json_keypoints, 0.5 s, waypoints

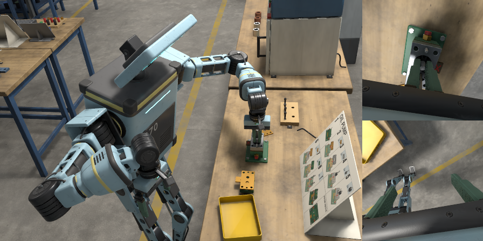R 340 -360 321, -1 0 -100, 0 -100 0, 110. L 405 292 91, 0 0 -100, -94 -34 0, 11. Base. Camera 910 -943 1196, -48 65 -59, 85 52 -11
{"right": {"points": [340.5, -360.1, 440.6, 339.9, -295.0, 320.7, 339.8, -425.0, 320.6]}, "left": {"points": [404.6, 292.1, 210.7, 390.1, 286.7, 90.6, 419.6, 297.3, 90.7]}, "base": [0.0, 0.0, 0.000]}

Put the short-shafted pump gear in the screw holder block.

{"right": {"points": [340.3, -359.9, 440.7, 340.4, -294.8, 320.8, 340.2, -424.8, 320.7]}, "left": {"points": [405.4, 290.7, 236.4, 395.3, 288.6, 116.4, 414.4, 295.4, 116.4]}, "base": [-0.2, 0.4, 0.000]}
